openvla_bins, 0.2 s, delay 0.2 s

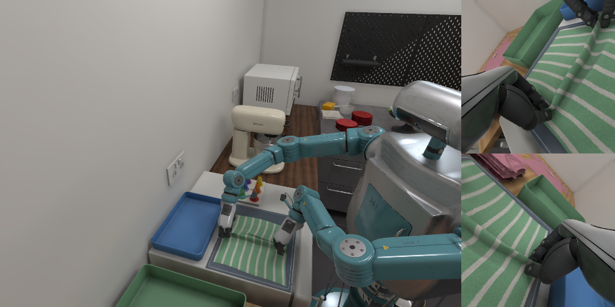R -14 318 942, -3 87 50, -34 46 -82, 0, tips 16 26 124, 20 40 122, 4 40 122. L 177 353 891, -4 86 50, 64 -36 67, 0, tips 16 -27 123, 20 -41 122, 5 -40 122. Base. Camera 776, 2 -86 -51

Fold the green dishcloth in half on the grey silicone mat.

129 109 120 127 132 131 0 128 124 129 128 130 129 127 129 128 128 111 115 126 132 131 0 127 130 129 128 126 129 129 127 128 128 128 128
